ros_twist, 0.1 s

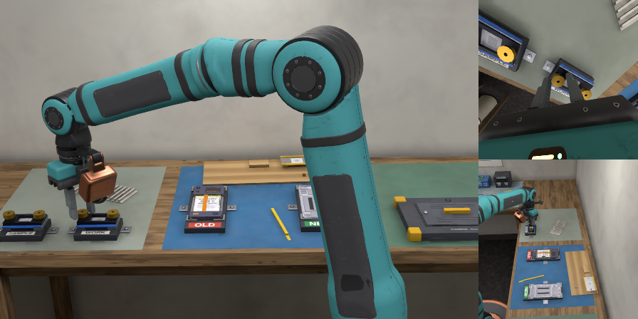R 603 374 52, 0 0 -100, 26 -97 0, 31. Camera -651 640 696, 81 -42 -40, -47 -88 -2

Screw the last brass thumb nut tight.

twist: {linear: {x: 0.000, y: 0.000, z: 0.000}, angular: {x: 0.00, y: 0.00, z: 0.00}}
gripper: {position: 0.031}
